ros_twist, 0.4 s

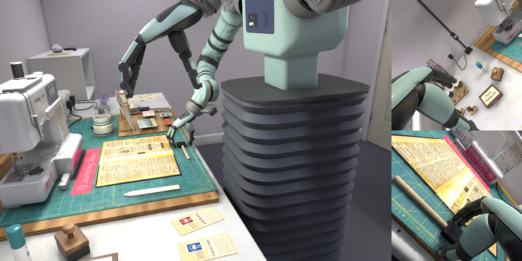R 298 -132 14, 0 0 -100, 100 1 0, 46, tips 12 10 104, 18 68 105, 4 69 105. L 402 392 329, 0 0 -100, -100 0 0, 81, tips 13 10 103, 18 -89 104, 3 -89 105. Base. Camera 446 818 416, -19 -92 -35, -97 22 -4

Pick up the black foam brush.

right_twist: {linear: {x: 0.000, y: 0.000, z: 0.000}, angular: {x: 0.00, y: 0.00, z: 0.00}}
right_gripper: {position: 0.035}
right_thumb: {thumb_x: 0.002, thumb_y: 0.016, thumb_z: 0.000}
right_index: {index_x: 0.000, index_y: -0.017, index_z: 0.000}
right_middle: {middle_x: 0.000, middle_y: -0.011, middle_z: 0.000}
left_twist: {linear: {x: 0.000, y: 0.000, z: 0.000}, angular: {x: 0.00, y: 0.00, z: 0.00}}
left_gripper: {position: 0.081}
left_thumb: {thumb_x: 0.000, thumb_y: 0.000, thumb_z: 0.000}
left_index: {index_x: 0.000, index_y: 0.000, index_z: 0.000}
left_middle: {middle_x: 0.000, middle_y: 0.000, middle_z: 0.000}
cmd_vel: {linear: {x: 0.000, y: 0.000}, angular: {z: 0.000}}
